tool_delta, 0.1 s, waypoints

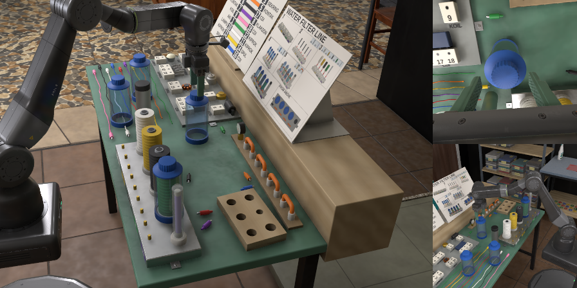R -44 759 1453, 0 100 0, 30 0 -95, 70. Base. Camera 957, 1 56 83, 100 -2 0

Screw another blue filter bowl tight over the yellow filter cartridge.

R500501524500500501500 B500500500
